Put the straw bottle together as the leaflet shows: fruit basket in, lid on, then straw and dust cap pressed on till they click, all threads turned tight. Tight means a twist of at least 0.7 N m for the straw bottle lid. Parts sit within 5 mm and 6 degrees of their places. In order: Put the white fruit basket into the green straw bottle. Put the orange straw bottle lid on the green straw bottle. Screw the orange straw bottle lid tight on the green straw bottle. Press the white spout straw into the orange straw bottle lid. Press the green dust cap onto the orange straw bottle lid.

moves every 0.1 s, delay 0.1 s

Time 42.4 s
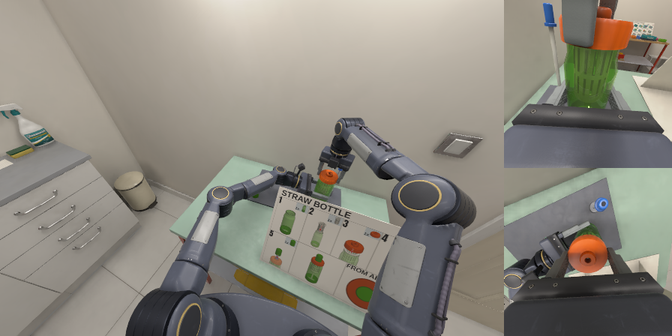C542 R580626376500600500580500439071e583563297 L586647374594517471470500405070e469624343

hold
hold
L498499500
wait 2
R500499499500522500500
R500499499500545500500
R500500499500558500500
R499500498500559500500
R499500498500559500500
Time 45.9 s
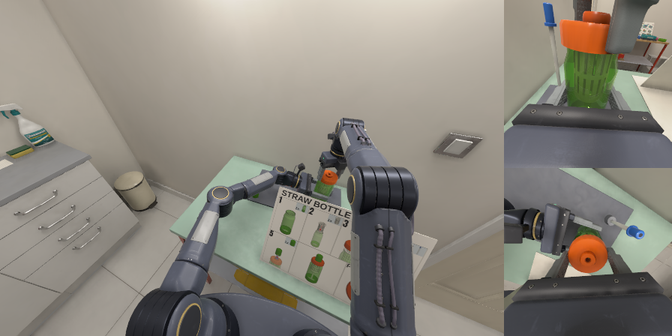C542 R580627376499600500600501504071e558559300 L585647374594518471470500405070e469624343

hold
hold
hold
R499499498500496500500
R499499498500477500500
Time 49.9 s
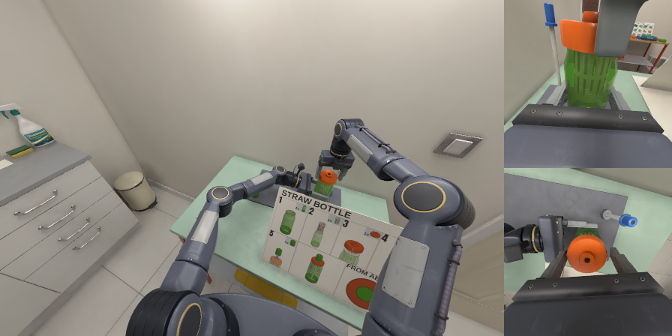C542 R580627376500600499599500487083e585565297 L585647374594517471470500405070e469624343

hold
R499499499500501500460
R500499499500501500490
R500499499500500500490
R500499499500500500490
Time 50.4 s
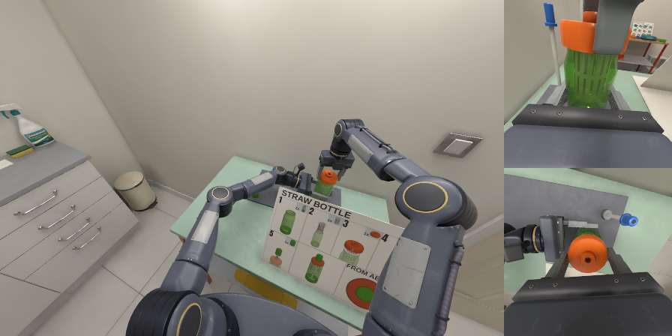C542 R580627376500600500599500487072e586565297 L585647374594518471470500405070e469624343

hold
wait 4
R500499498500523500500
R500500498500546500500
R499500499500558500500
R499500499500558500500
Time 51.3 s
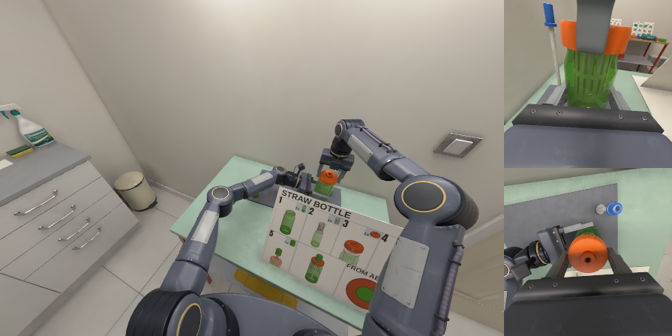C542 R580627376500600500586501449072e585564296 L585647374594518471470500405070e469623343

R500500499500559500500
R500500499500559500500
R500500499500559500500
R500500499500558500500
R500500499500559500500
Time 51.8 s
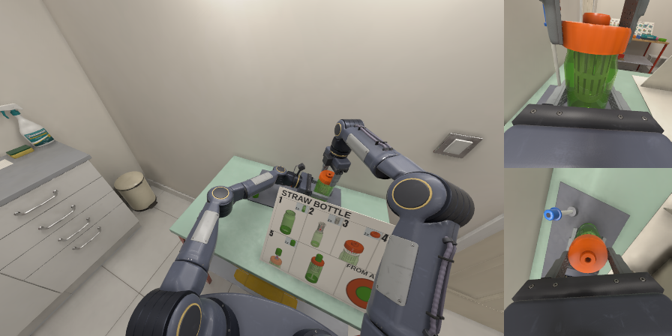C542 R580627376500600500500500400072e580562297 L585647374594518471470500405070e469623343

R500500499500558500500
R500500498500558500500
R500500498500558499500
R500500498500559499500
R500500499500558499500
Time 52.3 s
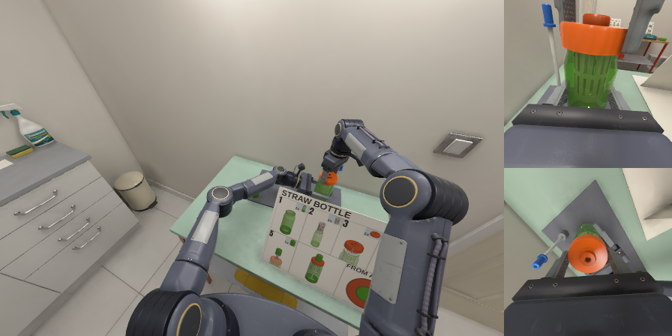C542 R580627376499600500414499449072e576560297 L585647374594517470470501405070e469624343

R500500498500559499500
R500500498500559499500
R500500498500559499500
R500500498500558499500
R500500498500559499500
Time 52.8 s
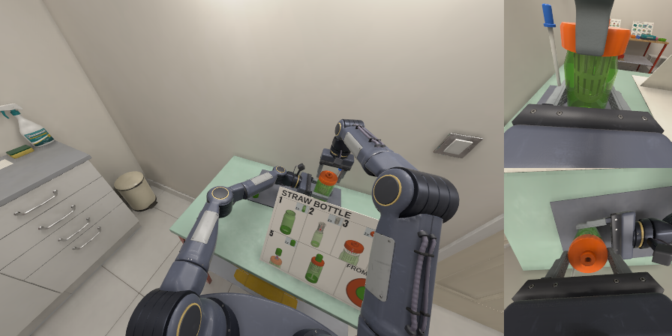C542 R580627376499600500412499547072e572559298 L585647374594517470470501405070e469624343

R500500498500559499500
R500500498500559499500
R500500498499558499500
R499500498499559500500
R499500498500558500500
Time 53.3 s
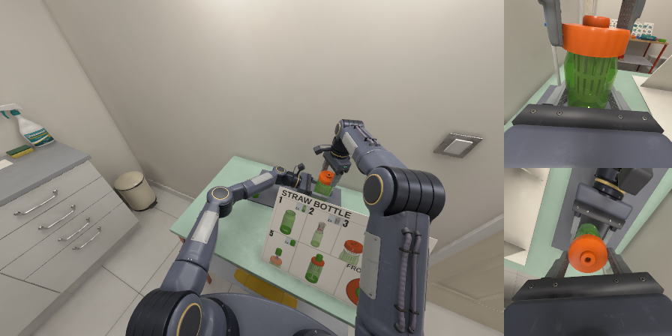C542 R580627376499600500496500600072e566558298 L585647374594517471470500405070e469624343

R499500498500558499500
R499500498500559500500
R500500499500558500500
R500500499500559500500
R500500499500558500500
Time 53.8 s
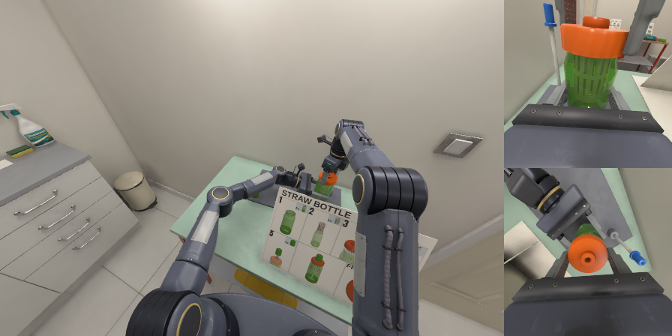C542 R580628376500600500584500555072e561558300 L585647374594517471470500405070e469624343

R500500499500555500512
R500500499500536499500
R500500499500515499500
hold
hold
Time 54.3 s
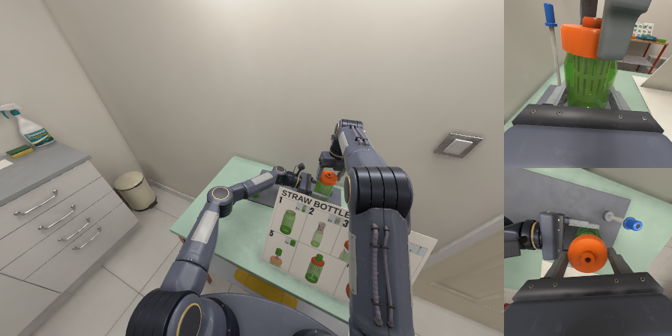C542 R580628376500600500600500494081e557559301 L585647374594517471470500405070e470624343

hold
R499499499500496500500
R499499499500482500500
R499499499500465500500
R499499498500456500500
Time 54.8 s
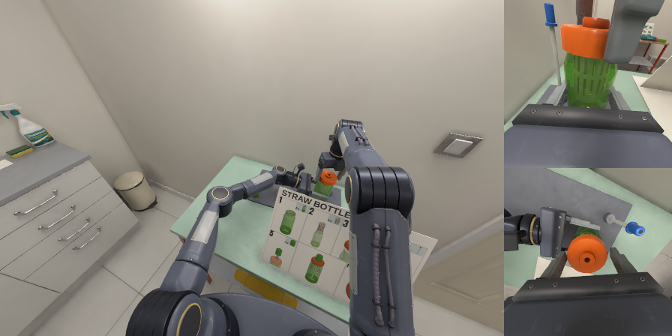C542 R580628376500600500599500510084e558559301 L585647374594517471470500405070e469624343

R500499498500454500500
R500499499500454500500
R500499499500458500500
R499499499500472500500
hold
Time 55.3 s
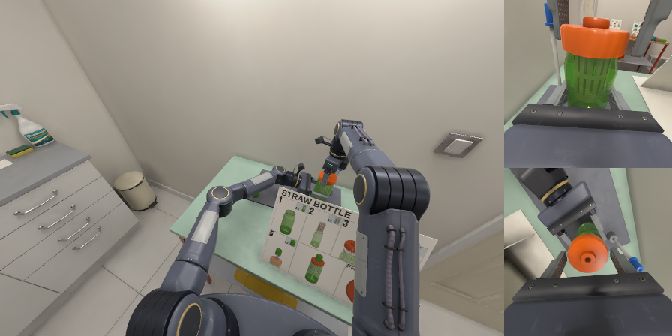C542 R580628376500600500564500577084e562559300 L585647374594517471470500405070e469624343

hold
R500499499500500500460
R500499499500500500460
R500499498500500500460
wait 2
R499499499501500500460
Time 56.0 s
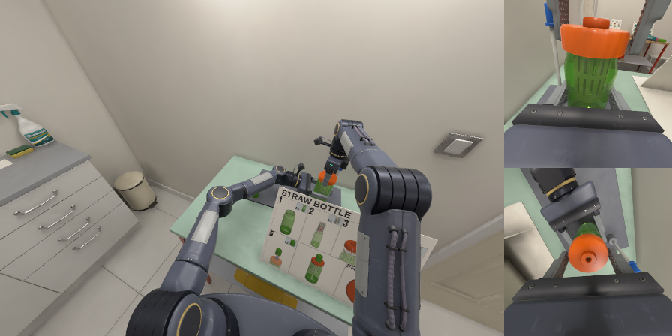C542 R580628376500600500560500580072e562559299 L585647374594517471470500405070e469624343

R499499499501500500490
R499499499500500500490
R499499499500500500490
hold
hold
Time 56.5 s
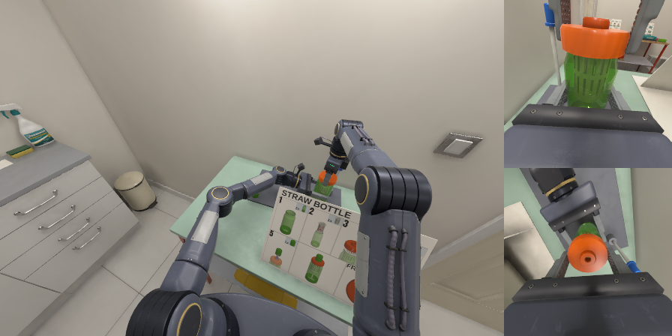C542 R580628376500600500560500580071e562559299 L585647374594517471470500405070e469624343

hold
hold
R499499499500515500500
R499500499500529500500
R499500499500537500500
R499500499501536500500
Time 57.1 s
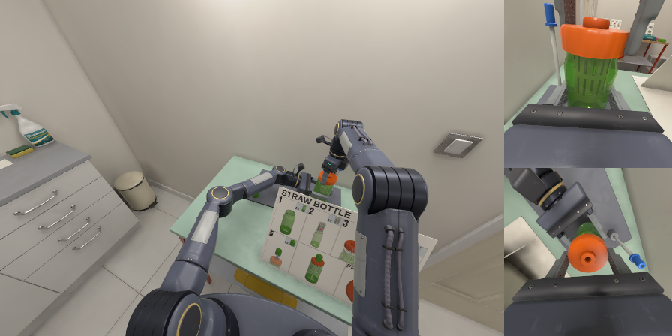C542 R580628376500600499579500562071e561559300 L585647374594517471470500405070e469624343

R500500499501529500500
R500501499501522500500
R500501500501517500500
R500502500501516500500
R500502500500517500500
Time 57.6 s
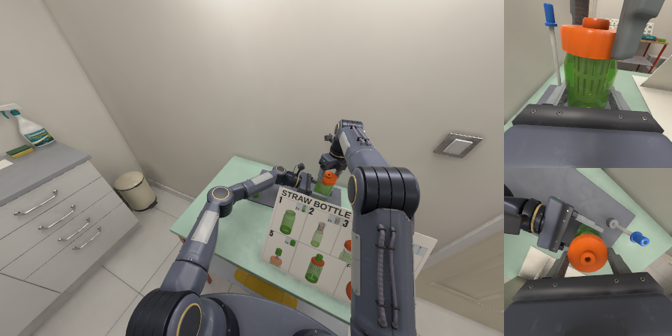C542 R580628376500600500597500523071e559559300 L585647375594517470470500405070e470624343

R501503499500517500500
R501503499500513500500
hold
hold
hold
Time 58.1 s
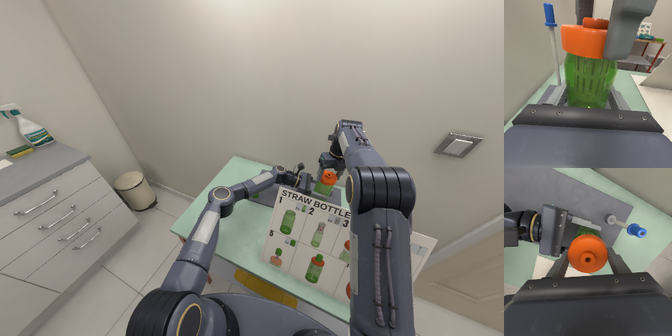C542 R580628376500600500600500508071e558559300 L585647375593517469468500405070e471624343

hold
R501501498500497500500
R501500498500493500515
R500500499500492500500
hold
hold
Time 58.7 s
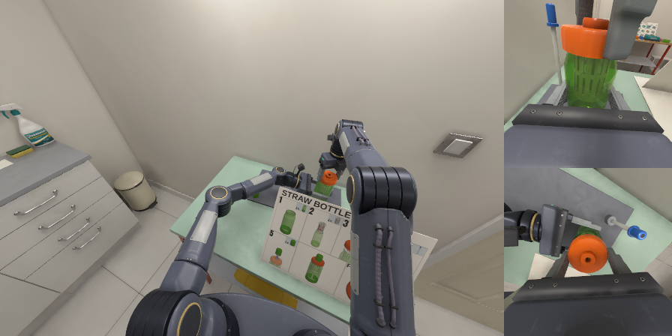C542 R580628376500600500599500513071e558559301 L585647375595517473473500404070e468623344

hold
R500499498
R500497498
R500489498
R500481499
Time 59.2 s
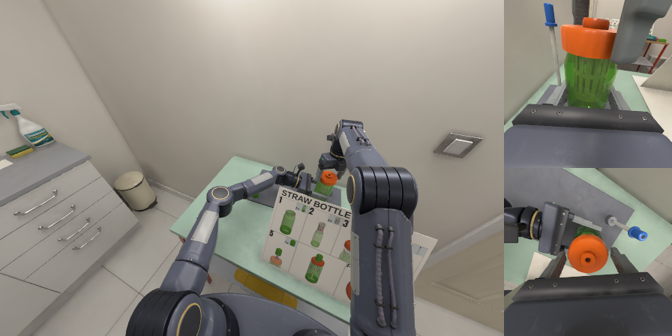C542 R580628375500600499599500515086e558559300 L585647374594517471470500405070e469624343

R500473500501500500500
R502470501504500500478
R511474505513499503500
R519481510523497505462
R524489512529497506500
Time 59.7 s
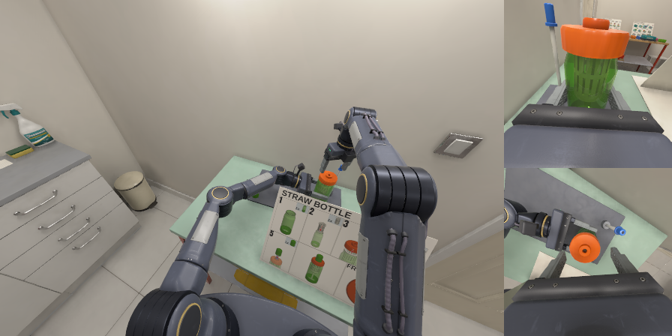C542 R583615377497599512599501516086e560555296 L585647374594517471470500405070e469624343

R522493513532497506460
R522496513531497506473
R522497511529497505500
R519498509522498504500
R515499506515499502500
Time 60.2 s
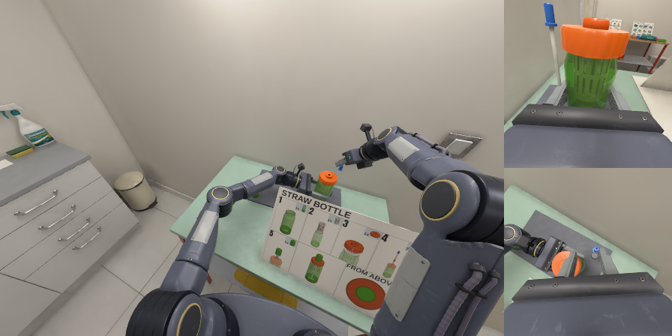C542 R595613384486580559597501522042e573545280 L585647374594517471470500405070e469624343

R507500503508499501500
R502500500
R499499499501500500500
hold
hold
hold
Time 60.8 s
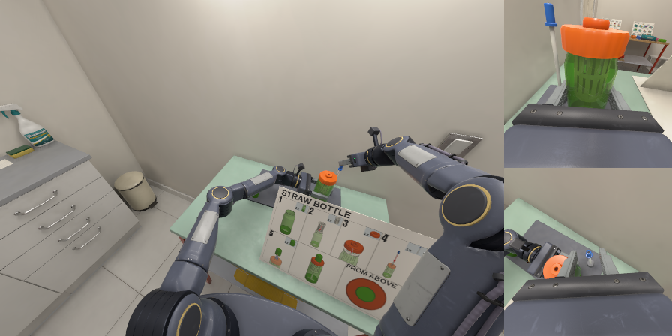C542 R598613386484573566597500523042e579545277 L585647375594517471470500405070e469624343

hold
R499506502
R498513505
R497517507
R497516507
R498514505
R499509503
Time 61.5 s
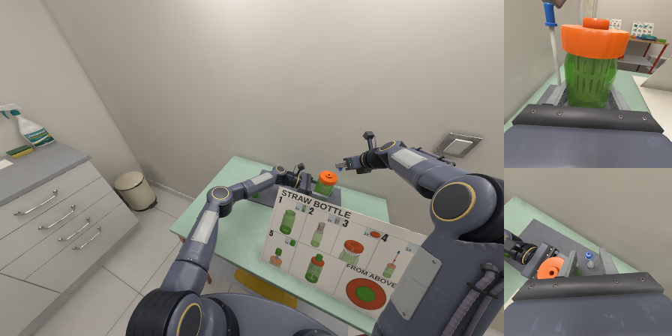C542 R597619389484573566597500523042e580548281 L585647374594517471470500405070e469624343

R498504501
R499500500
R499499499
R499499499500500500460
R499499499500500500460
R499499499500500500460
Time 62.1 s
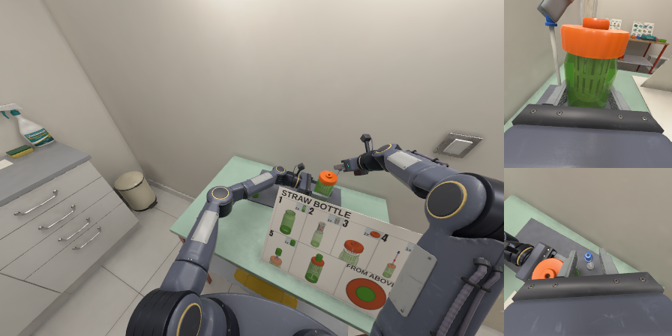C542 R597622390484573566597500523041e580549282 L585647374594517471470500405070e469624343

R499499499500500500465
hold
hold
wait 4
R499489499
R499479499
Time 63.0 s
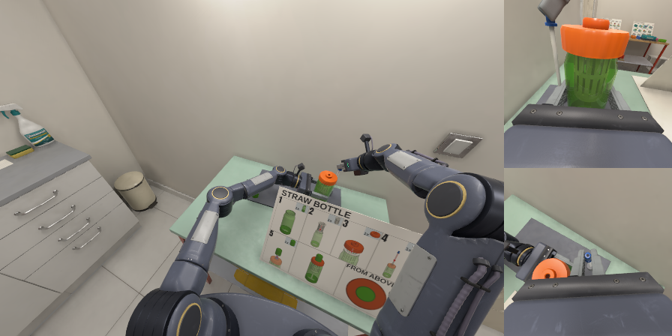C542 R597622390484573566597500523011e580549282 L585647374594517471470500405070e469624343

R499470499
R499465498
R498457498
R497451497500501500500
R493448495
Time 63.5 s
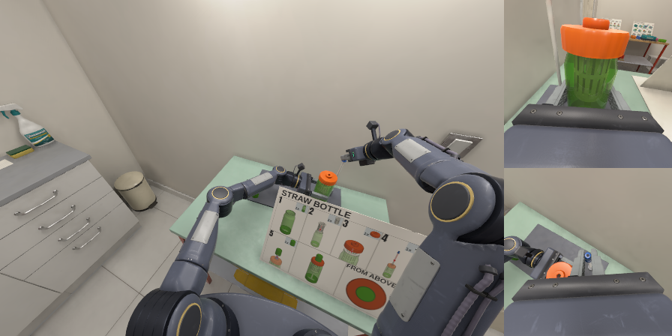C542 R597607389484573566597500523011e577546279 L585647374594517471470500405070e469624343

R490445493500502500500
R486445489500503500500
R481449486500504500500
R474456481500505500500
R469468478500505500500
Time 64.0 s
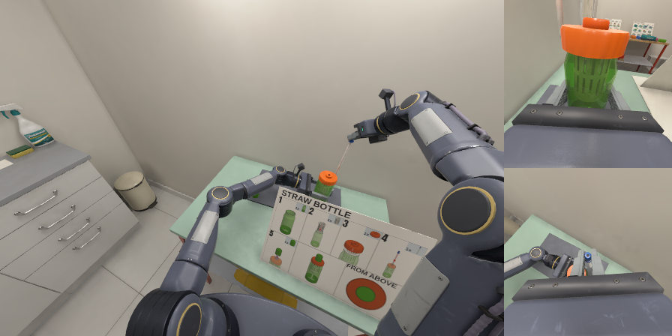C542 R591580385487573567598500519011e572541272 L585647375594517471470500405070e469624343

R472485480500504500500
R479496485500504500500
R489502492
hold
hold
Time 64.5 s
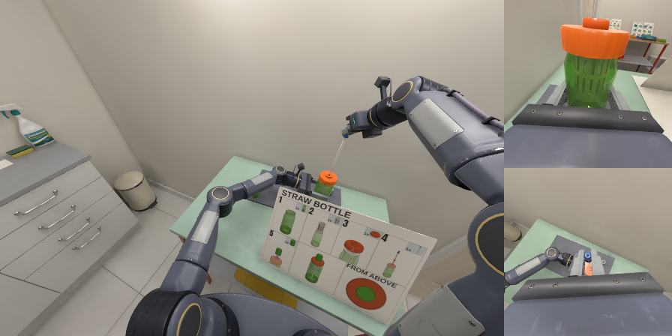C542 R580572378492573568599500512011e567536261 L585647375594517471470500405070e469624344

hold
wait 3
R499503498
R500506498501500500500
R500508498
R500508499
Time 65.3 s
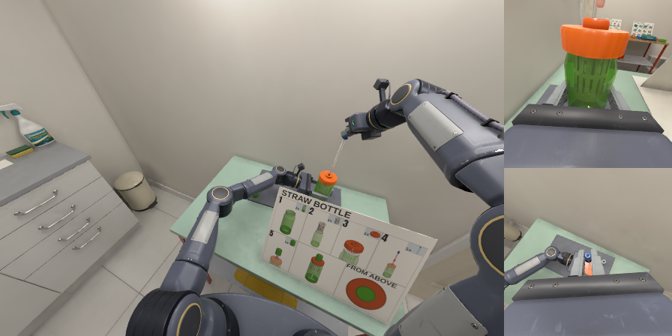C542 R580574377492573568599500512011e567535261 L585647375594517471470500405070e469624343

R499507499
R499506499
hold
R499501499
hold
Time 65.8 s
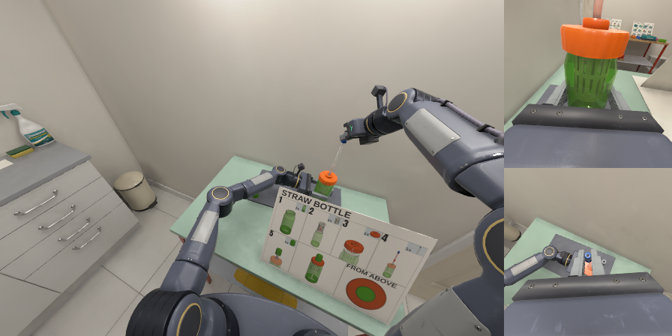C542 R580578378492573568599500512011e567535260 L585647375594517471470500405070e469624343

hold
hold
R499509498
R499520498
R499534499
R499542499
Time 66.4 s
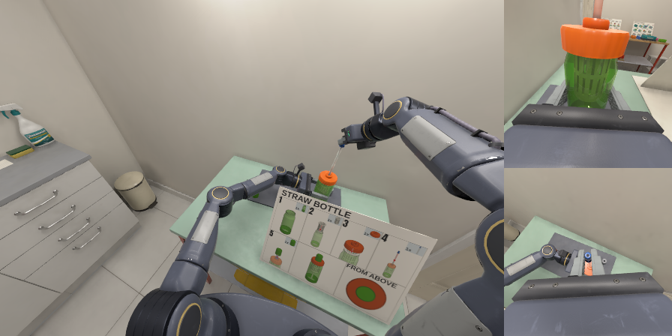C542 R580583377492573568599500512011e568535260 L585647375594517471470500405070e469624343

R499548499
R500549499
R500548499500500499500
R499543498
R499533498
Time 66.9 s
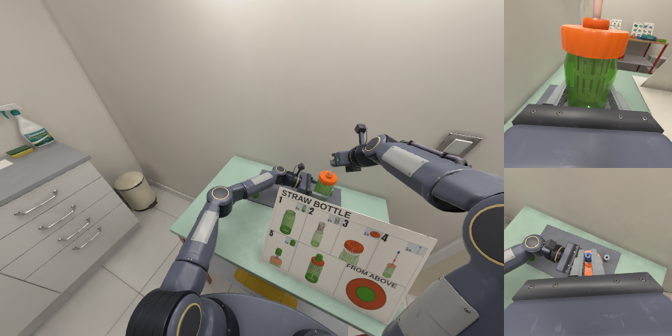C542 R580608378492573568599500512011e569537264 L585647375594517471470500405070e469624343

R499521499
R500512499
R499509499
R499507499
R499506499
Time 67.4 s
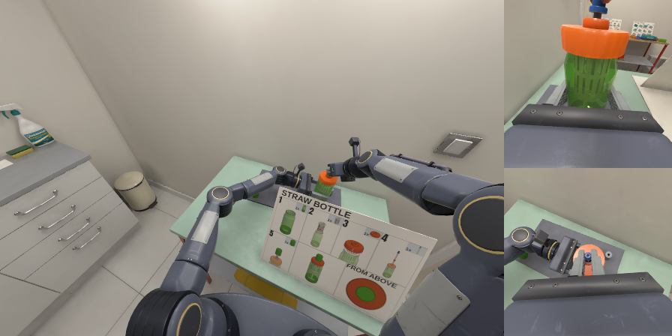C542 R580617378492573568599500512011e571539268 L585647375594517471470500405070e469624343

R499506498
R500508498
hold
hold
R500505498
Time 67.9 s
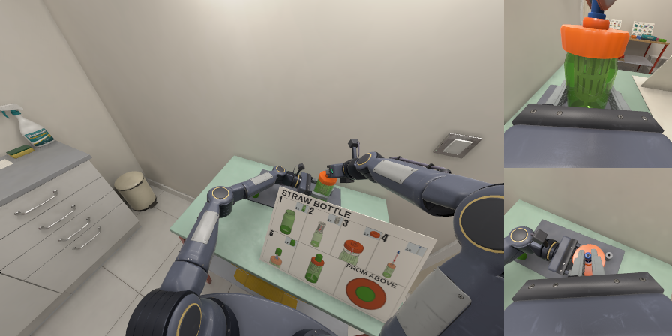C542 R580618378492572569599500512011e572539269 L585647375594517471470500404070e470624344

R500502498
R500500498
R499498498
R499497498
hold
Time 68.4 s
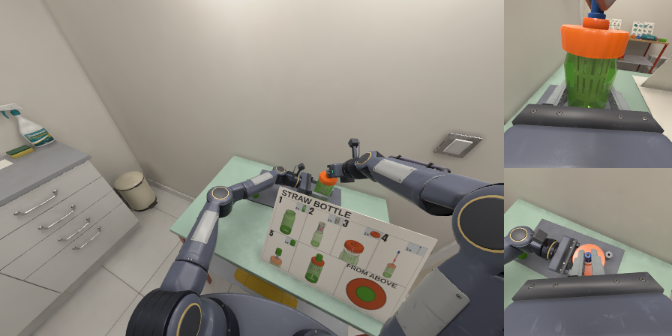C542 R580618378492573568599500512011e571539268 L585647374594518471470500405070e469624343

hold
hold
hold
R500498498500500500519 L499500499500500500526
hold
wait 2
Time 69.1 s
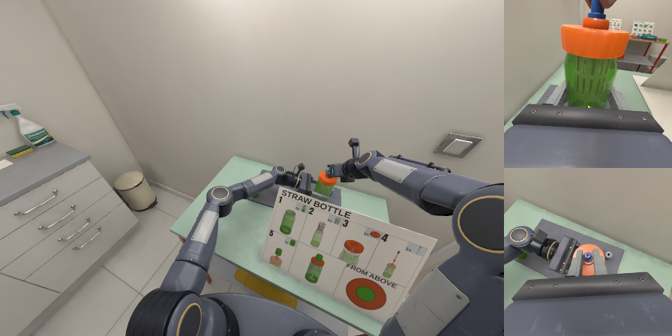C542 R580618377492573568599500512025e571539268 L585647375594518471470500404077e469624343

hold
hold
R499495496 L495497500
R500486491 L487495503
R503478485 L478493506e484500503
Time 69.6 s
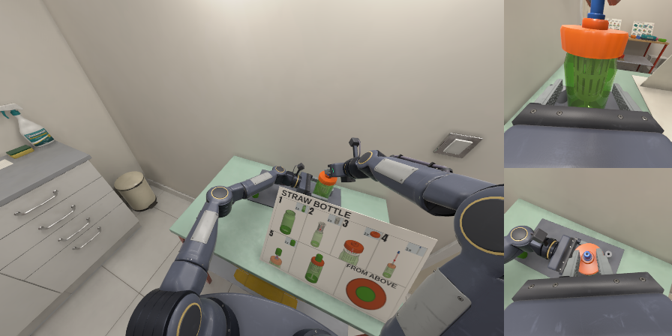C542 R580617376492573568599500512030e571539268 L584646375594517471470500405096e469624343

R509474480 L472492507e479500503
R521474476 L468492508
R535478475 L468491508
R548485476 L466493509500500501497
R555492478 L464494508500499503500
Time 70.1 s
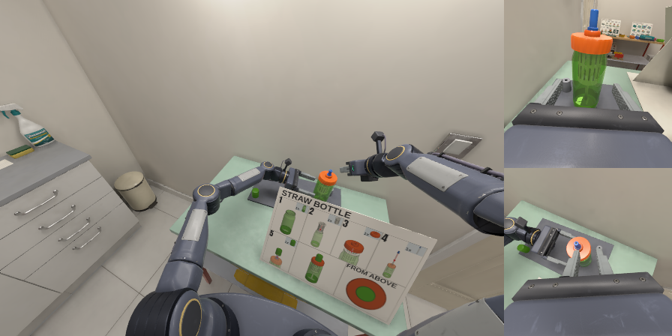C542 R591605366492573568599499512030e574536256 L570643379594518471471500404096e457622345

R555498480 L458496507499496507500
R553503482499500500500 L451498506499493512500
R545506485 L447500504499490517500e453464492
R532507489 L450502503498488519486e458458487
R519506492 L452503502498486520480
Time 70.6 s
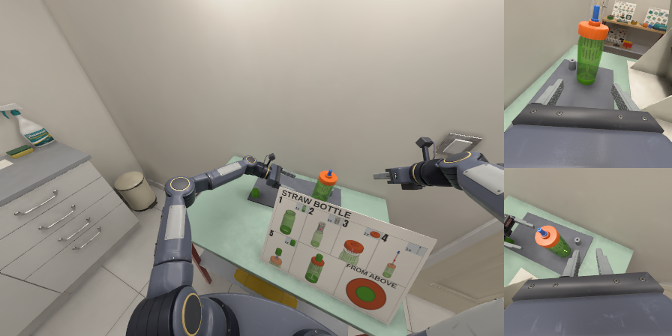C542 R617606358492573567599500512030e581538254 L547642383592535482483494402086e437610343

R507502496 L456503501499486520500
L457504501499486520494
L459505501499485519500
L459507501500484519497
L458508500501484518500
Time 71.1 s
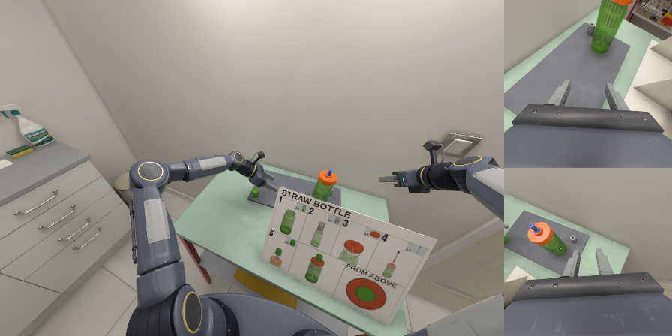C542 R620607356492573567599500512030e583538255 L525645384577564503512490401064e425584333

L456510500501484517500e502461477
L455512500501485515500e503469479
L460512500501488513500e504476484
L470510499501492509500
L482507499500495505500
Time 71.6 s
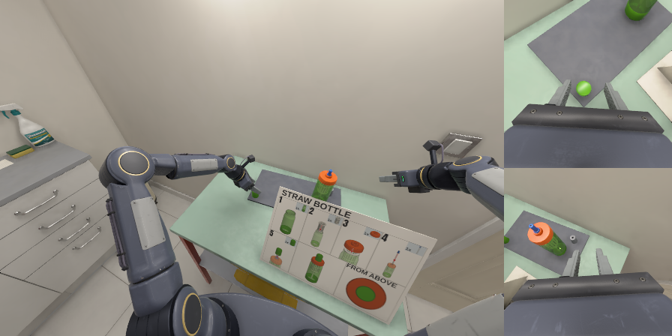C542 R620607357492573567599500512030e583539255 L503651385554581521538499407064e425565322

L491504499500498502500
hold
hold
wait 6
L501500499
hold
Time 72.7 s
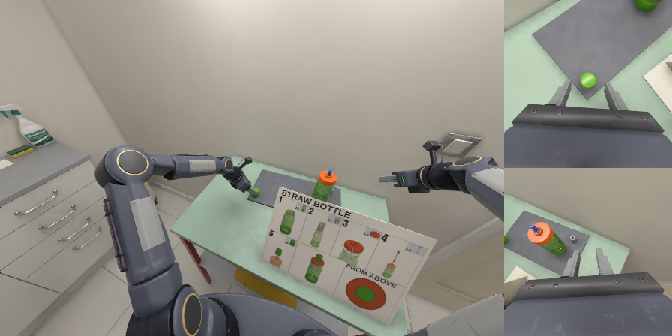C542 R620607356492573567599500512030e583538255 L500652385551583523540500409064e426563321

hold
hold
L503508501
L508517503
L511523504
L510522503
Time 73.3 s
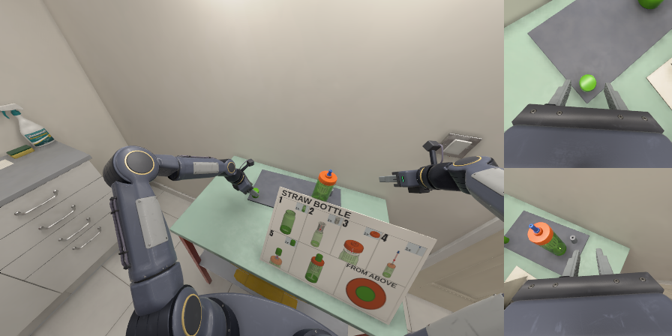C542 R620607356492573567599500512030e583538255 L503657386551583522540500408064e427565323

L508519502
L505513501
L502506501
hold
hold
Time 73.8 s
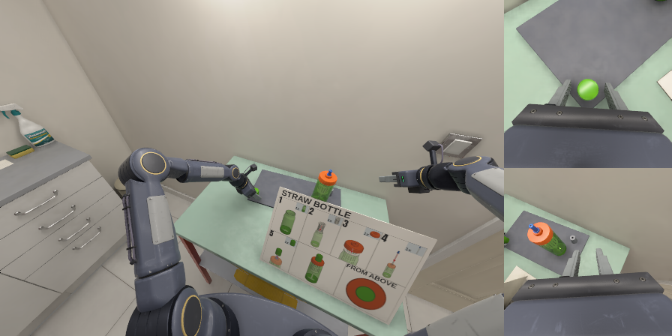C542 R620607356492573567599500512030e583538255 L506664387551583523540500409064e431570328

L499499499500500500460
L499499499500500500460
L500499499500500500460
L500499499500500500460
L500499499500500500460
hold
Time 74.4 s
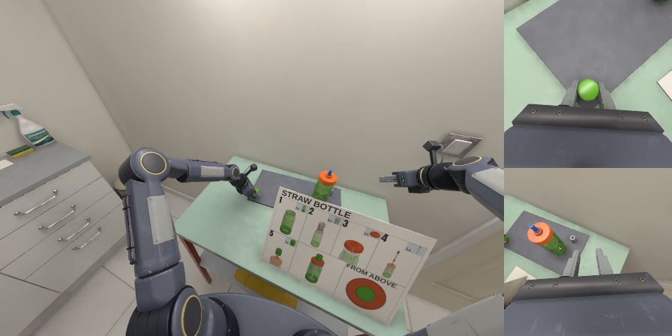C542 R620607356492573567599500512030e583538255 L506664387551583522540500409035e431570328

hold
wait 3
L500489499
L502478499
L511467497500501500500e504486491
L522462496500502500500e511485492
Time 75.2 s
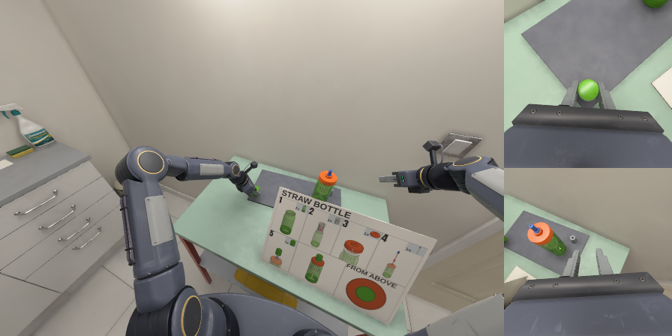C542 R620607356492573567599500512030e583538255 L506659387551583522540500409035e431568326

L532459495500502500500e518485493
L539457494500503500500e522486494
L541459493500504500500e524489497
L544458494500504500500e526491498
L545461493500504500500
